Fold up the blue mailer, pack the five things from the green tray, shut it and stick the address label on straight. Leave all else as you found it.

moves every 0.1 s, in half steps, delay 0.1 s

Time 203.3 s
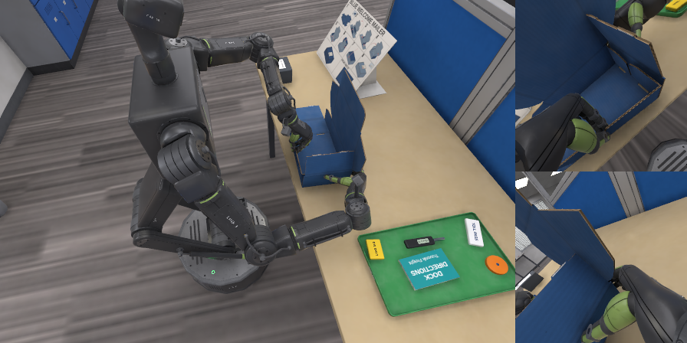C554 R557702391450535579587518547093t515492624i521600626m503601625r487601621l472600605e488686323 L521704422480598497402480499000t515464624i521452625m505452625r488454620l473452609e489645499

R512490501496496532500
R512490503498500532500i500500499
R512490503498504532500i500501500
R512490503498508532500m501500500
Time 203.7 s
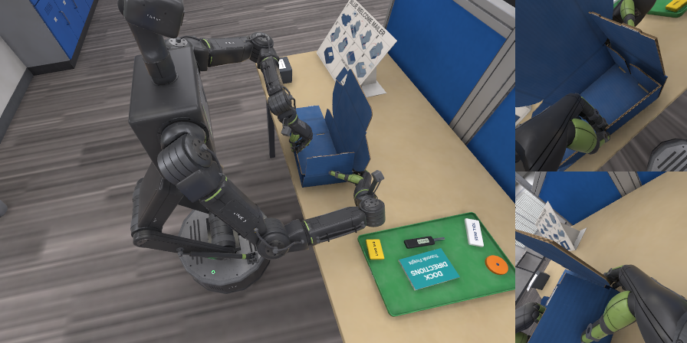C554 R559699392441522578578540548092t516493624i521599625m503601625r487601621l472600605e495681326 L521704422480598497402480499000t515464624i521452625m505452625r488454620l473452609e489645499

R509490505500510532500t501502500i500501500
R507492507498512530500
R503494508494520515500
R497494510492528501500r501498501 L494510501t506460477i497523487m499502499
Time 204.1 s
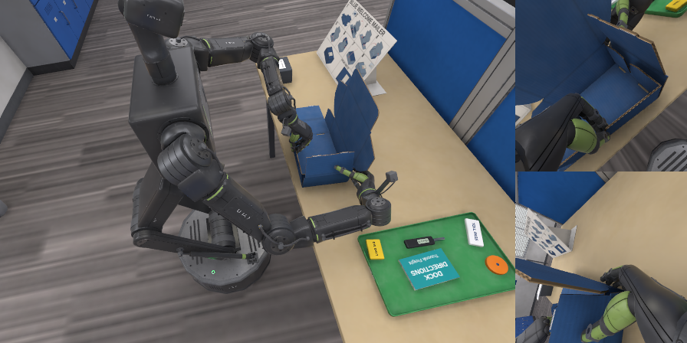C554 R562697393444510582571557541091t516494624i521600625m504601625r487602621l472600605e496681326 L521704422480598497402480499000t515464624i521452625m505452625r488454620l473452609e489645499

R491496509491532495500
R489496511491530491500
R486500512492526485500t499500500r500498501
R484502512492526479500r500497501
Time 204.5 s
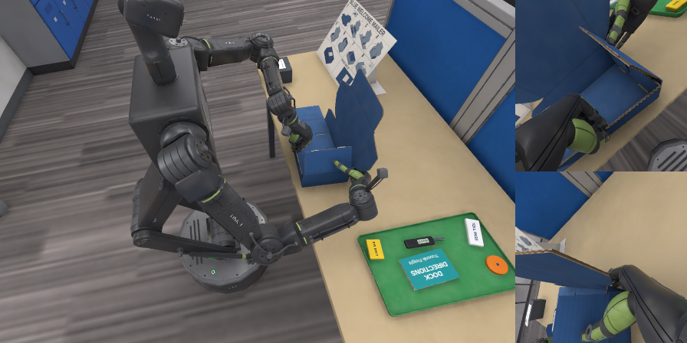C554 R561697395465519592581555520091t517494624i521600625m504601625r488602622l472600605e485686320 L521704422480598497402480499000t515464624i521452625m504451624r488454620l473452609e489645499

R483504510493522475500
R483506508495518475500
R487504507498512484500t498499500
Rt497499500
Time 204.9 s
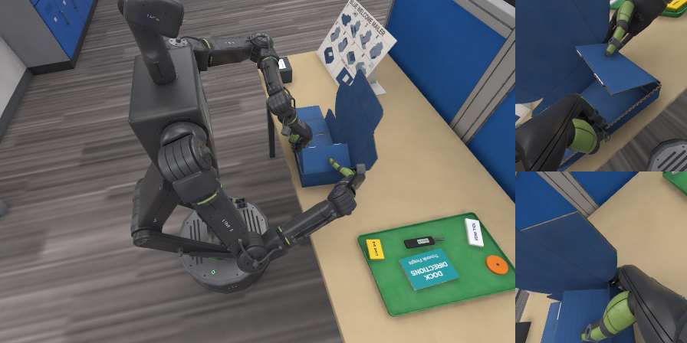C554 R559699396483527595591541504091t518494625i521600625m504601625r488601622l472600605e476690318 L521704422480598497402480499000t515464624i521452625m504452624r488454620l473452609e489645499

R498502504t496498500r500498500
hold
R496502503498500498500t495499499
R489504505497502492500
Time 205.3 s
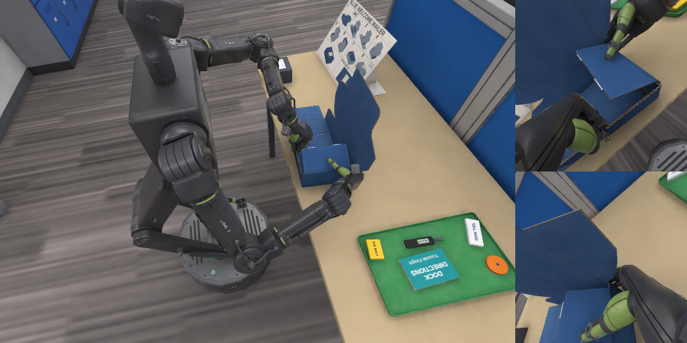C554 R559699397485527595591540503092t517493625i521600625m504601625r488600622l472600605e476690318 L521704422480598497402480499000t515464624i521452625m504452624r488454620l473452609e489645499

R483508504496504483500r500498500
R481512506495504477500t494499499
R483512506495502475500r500499499
R489510505496500483500
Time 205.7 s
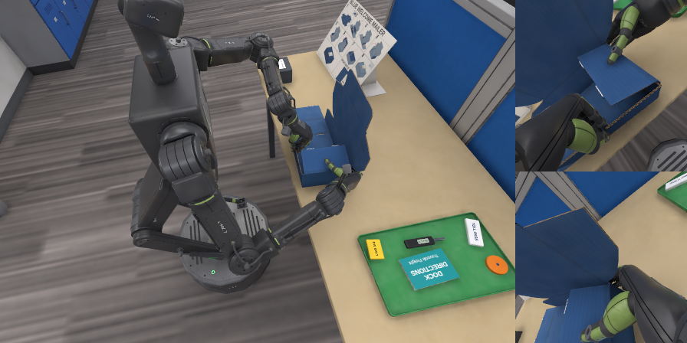C554 R557700397491531595596529499092t517494624i521601625m504601625r488599622l472600605e470692318 L521704422480598497402480499000t515464624i521452625m504452624r488454620l473452609e489645499

R494506503497500492500t493499500
R496504503r500502500
Rt493498499
Rt493497499
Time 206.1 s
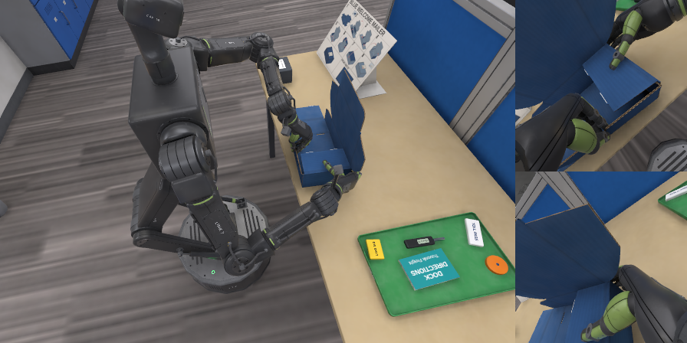C554 R557701397494532594597524498091t516495625i521601625m504601625r488600621l472600605e469693318 L521704422480598497402480499000t515464624i521452625m504452624r488454620l473452609e489645499

Ri500499501
hold
R496508503
R496510503
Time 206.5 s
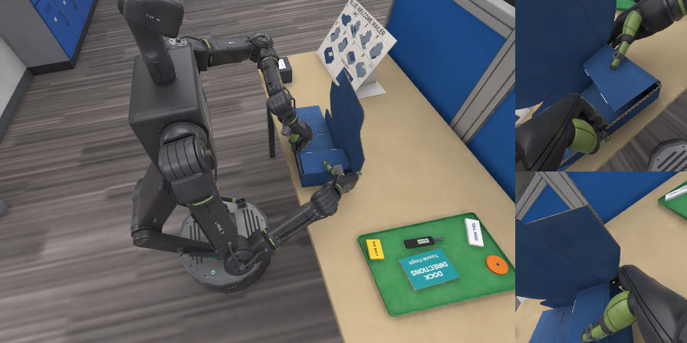C554 R557701397494532594597524498092t515494625i521601626m504601625r488601621l472600605e469693318 L521704422480598497402480499000t515464624i521452625m504452624r488454620l473452609e489645499

R496512503t493498499i500499500
R496512502
R496512502
R496512500t495497498
